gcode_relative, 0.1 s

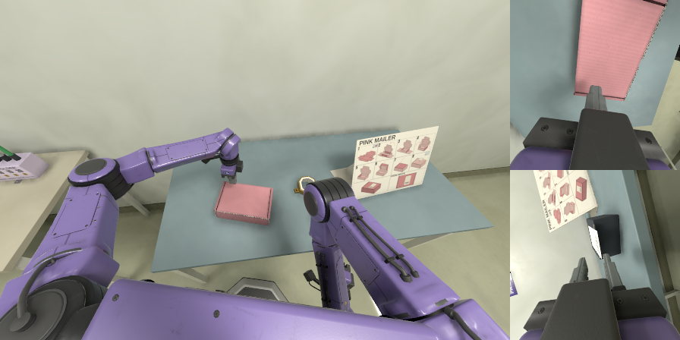R 312 -254 105, 95 -20 -24, -23 5 -97, 31. L 517 150 157, -5 0 -100, -100 4 5, 0. Base. Camera 124 10 750, 61 7 -79, 12 -99 0

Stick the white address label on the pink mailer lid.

T1 G91 G1 X13.9 Y-3.3 Z-6.5 A0.0 B-0.3 C0.0 S31.1
T2 G91 G1 X0.0 Y0.0 Z0.0 A0.0 B0.0 C0.0 S1.4
